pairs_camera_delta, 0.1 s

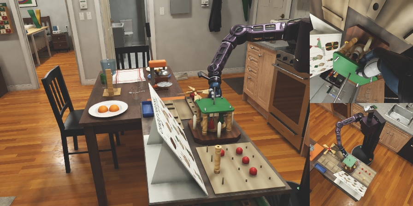R 276 -14 1175, -17 37 -91, 5 93 37, 6, tips 13 29 105, 20 48 105, 5 47 106, -8 34 56, -18 33 50. Base. Camera 617, -5 -91 -40

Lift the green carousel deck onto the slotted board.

position x=+0 y=-2 z=-1 grip=-3 thumb thumb_x=+0 thumb_y=+3 thumb_z=-1 index index_x=+0 index_y=-1 index_z=-1 middle middle_x=+0 middle_y=-3 middle_z=-2 ring ring_x=+0 ring_y=+0 ring_z=-1 little little_x=+0 little_y=+0 little_z=+0 | base forward=+0 left=+0 turn_left=+0.0
